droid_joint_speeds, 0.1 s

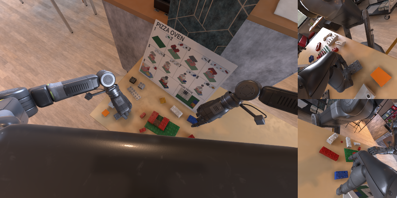R joints 55 70 -93 118 102 -56 -87, 225 -233 95, 0 0 -100, -50 86 0, 71, tips 15 -13 123, 15 104 124, 6 44 74, -10 40 66, -22 39 59. L joints 37 44 -74 96 88 -74 -98, 256 164 5, 0 0 -100, 76 65 0, 8, tips 18 -29 107, 18 -61 108, 6 -44 72, -10 -40 64, -21 -39 57. Torso joints 343. Base. Head 5 66. Camera 55 4 691, 39 4 -92, 9 -100 0

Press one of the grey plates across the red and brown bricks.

[0.00, 0.00, 0.00, 0.00, 0.00, 0.00, 0.00, 0.25, 0.000, 0.000, 0.000, 0.000, 0.000, 0.000, 0.000, 0.000, 0.000, 0.000, 0.000, 0.000, 0.000, 0.000, 0.000, 0.20, 0.12, -0.13, 0.24, 0.12, 0.01, 0.18, 0.94, 0.000, 0.000, 0.000, 0.000, 0.000, 0.000, 0.000, 0.000, -0.013, 0.000, 0.000, -0.013, -0.005, -0.010, -0.014, 0.001, 0.000, 0.000, 0.00, 0.00, 0.00]
